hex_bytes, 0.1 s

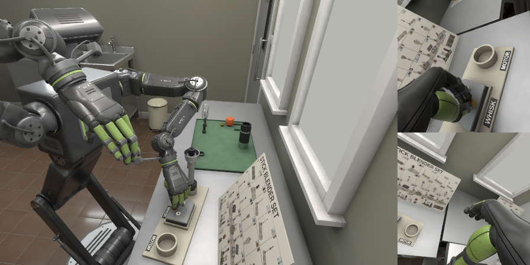R -172 279 407, 0 100 0, 92 0 -39, 96, tips 15 -12 123, 21 106 124, 4 106 125, -13 107 122, -28 104 102. L -66 649 595, 1 100 1, -54 0 84, 1, tips 16 -38 124, 23 -56 125, 6 -53 124, -10 -40 66, -21 -39 59. Base. Camera 721, 2 51 86, 100 -3 0

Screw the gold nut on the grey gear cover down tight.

8048017FF8008008000008008008008008008008008008008008008008008008008008008007FB7F78D6EDC80080080080E7FE80E8017EE809800800800800800800800800800
